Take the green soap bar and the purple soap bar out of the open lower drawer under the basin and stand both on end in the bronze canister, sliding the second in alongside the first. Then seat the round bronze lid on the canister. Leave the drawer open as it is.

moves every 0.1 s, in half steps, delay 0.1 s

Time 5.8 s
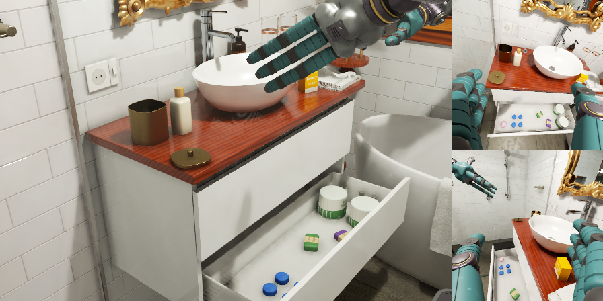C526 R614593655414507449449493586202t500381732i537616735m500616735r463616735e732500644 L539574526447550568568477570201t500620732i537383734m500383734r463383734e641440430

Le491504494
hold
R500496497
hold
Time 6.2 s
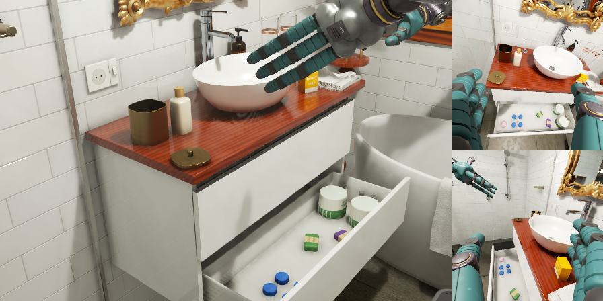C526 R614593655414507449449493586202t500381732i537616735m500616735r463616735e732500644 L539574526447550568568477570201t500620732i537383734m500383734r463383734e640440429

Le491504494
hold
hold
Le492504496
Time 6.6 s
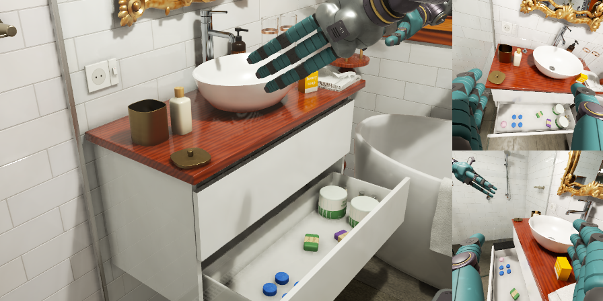C526 R614593655414507449449493586202t500381732i537616735m500616735r463616735e732500644 L539574526447550568568477570201t500620732i537383734m500383734r463383734e640440428

hold
hold
Le493504498
hold
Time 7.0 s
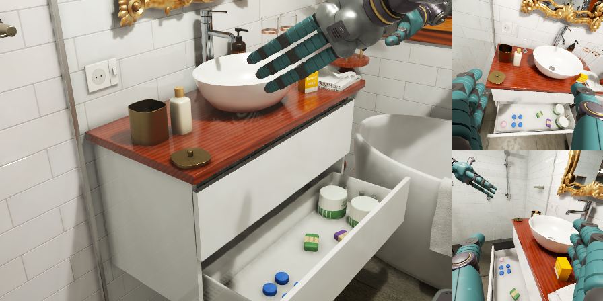C526 R614593655414507449449493586202t500381732i537616735m500616735r463616735e732500644 L539574526447550568568477570201t500620732i537383734m500383734r463383734e640441426

Le492504496
hold
Le492504496
hold
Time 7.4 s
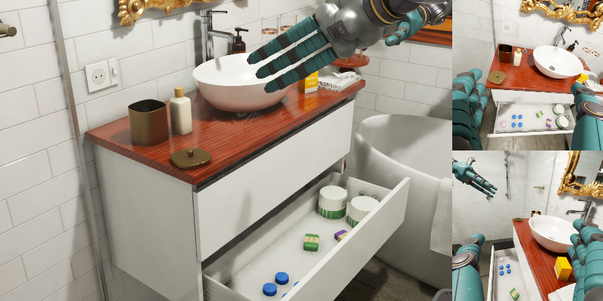C526 R614593655414507449449493586202t500381732i537616735m500616735r463616735e732500644 L539574526447550568568477570201t500620732i537383734m500383734r463383734e639442425

Le492504496
hold
L502498499e492504496
Le492506496
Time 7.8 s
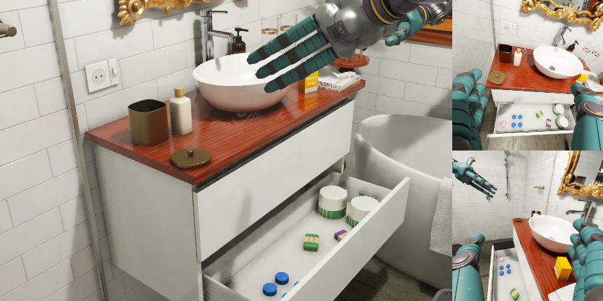C526 R614593655414507449449493586202t500381732i537616735m500616735r463616735e732500644 L539574526447550568568477570201t500620732i537383734m500383734r463383734e639442422

hold
Le494504495
hold
Le491506492
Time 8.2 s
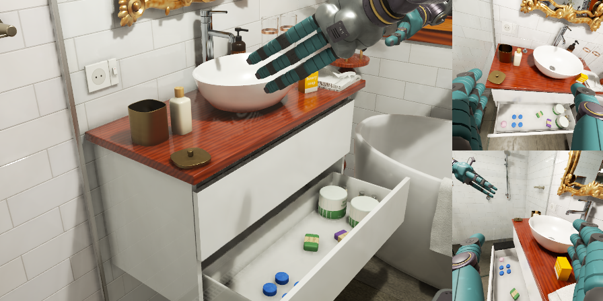C526 R614593655414507449449493586202t500381732i537616735m500616735r463616735e732500644 L539574526447550568568477570201t500620732i537383734m500383734r463383734e639444420

Le492506489
Le492508489
Le492508489
Le492508489
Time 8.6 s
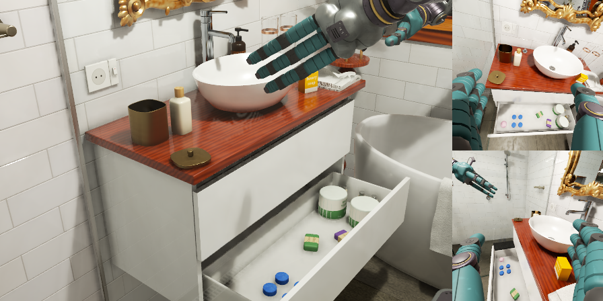C526 R614593655414507449449493586202t500381732i537616735m500616735r463616735e732500644 L539574526447550568568477570201t500620732i537383734m500383734r463383734e638445416

Le490508487
R501500494500500497500t500506500i500494500m500494500r500494500 L502498499
R501506492499502496500t500511500i500489500m500489500r500489500 L502498499498504497500
R501518484497504490500t500511500i500489500m500489500r500489500 L500500500496506495500
